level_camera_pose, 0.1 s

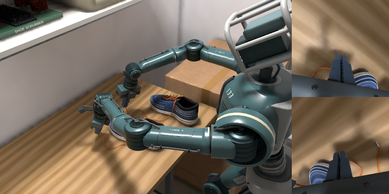R -130 841 1139, -26 96 9, 82 17 55, 3. L -246 866 974, -27 95 18, 21 -13 97, 3. Base. Camera 919, -2 57 82, 100 3 0
R468710535474596509582517555003 L439716493473595518521487597003 B500500500

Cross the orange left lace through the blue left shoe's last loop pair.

R463719536468594509576520562000 L437721495472594519523487597000
